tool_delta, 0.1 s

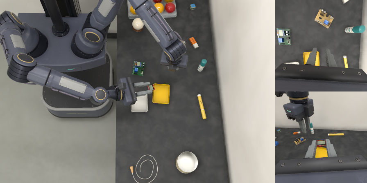R 82 1244 483, 93 26 27, 27 1 -96, 27. L 201 1265 596, 12 98 14, 98 -9 -19, 25. Camera 2182, 3 94 35, 100 -3 0

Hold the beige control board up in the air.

R500500500500500500486 L531509525506497456500
